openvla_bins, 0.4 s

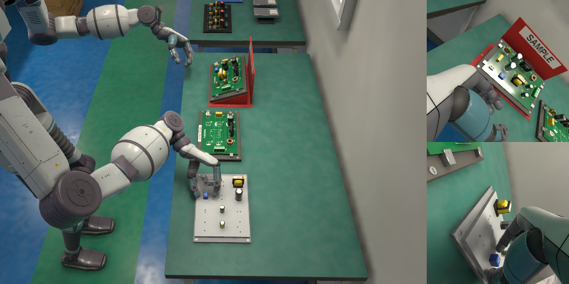R -25 168 1335, 3 100 3, 100 -3 -4, 20, tips 22 30 153, 23 86 155, 9 55 93. L -132 -353 1734, 23 92 -30, -79 0 -61, 30, tips 22 -33 153, 30 -83 154, 6 -83 154. Base. Camera 1122, 1 -69 -73

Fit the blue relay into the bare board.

128 128 128 128 128 128 27 128 130 128 129 120 128 128 128 128 128 128 128 128 128 128 65 128 128 128 128 128 128 128 128 128 128 128 128
